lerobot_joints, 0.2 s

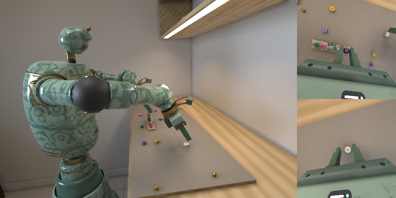R joints 106 48 -108 101 -133 69 40, 608 -245 63, 48 2 -88, 5 -100 0, 36. L joints 87 4 -78 107 105 -140 -32, 469 -40 121, 48 2 -88, 5 -100 0, 19. Torso joints 273. Base. Camera 443 -843 391, 3 97 -25, 100 -5 -8
{"right_j1.pos": 105.9, "right_j2.pos": 47.6, "right_j3.pos": -107.6, "right_j4.pos": 100.7, "right_j5.pos": -132.8, "right_j6.pos": 69.5, "right_j7.pos": 40.3, "right_grip.pos": 32, "left_j1.pos": 87.3, "left_j2.pos": 4.2, "left_j3.pos": -77.6, "left_j4.pos": 107.0, "left_j5.pos": 104.9, "left_j6.pos": -139.7, "left_j7.pos": -32.1, "left_grip.pos": 18, "t1.pos": 272.6, "forward.pos": 0.0, "left.pos": 0.0, "turn_left.pos": 0.0}

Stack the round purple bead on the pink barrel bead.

{"right_j1.pos": 104.8, "right_j2.pos": 47.4, "right_j3.pos": -107.6, "right_j4.pos": 100.2, "right_j5.pos": -133.5, "right_j6.pos": 68.7, "right_j7.pos": 40.8, "right_grip.pos": 32, "left_j1.pos": 87.0, "left_j2.pos": 4.0, "left_j3.pos": -78.6, "left_j4.pos": 107.2, "left_j5.pos": 104.0, "left_j6.pos": -139.7, "left_j7.pos": -31.6, "left_grip.pos": 12, "t1.pos": 272.6, "forward.pos": 0.0, "left.pos": -0.1, "turn_left.pos": 0.0}
